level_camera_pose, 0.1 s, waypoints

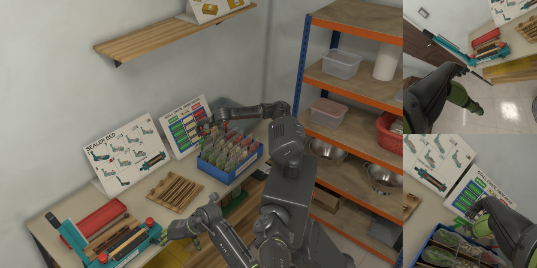R -33 1163 1536, -9 99 8, -74 -12 66, 22, tips 15 29 125, 24 65 125, 6 65 125, -9 40 66, -21 39 59. L -100 1016 749, 0 100 0, 93 0 -37, 96, tips 15 12 123, 21 -106 124, 4 -106 125, -13 -107 122, -28 -104 102. Base. Camera 1361, -2 60 80, 100 4 0
R492791634491599508426488566022t500500500i500500500m500500500r500500500l500500500 L475754437500600500593500463096t500500500i500500500m500500500r500500500l500500500 B500500500

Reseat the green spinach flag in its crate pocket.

R491794634491599508426488566022i499500499m500501500r500500499
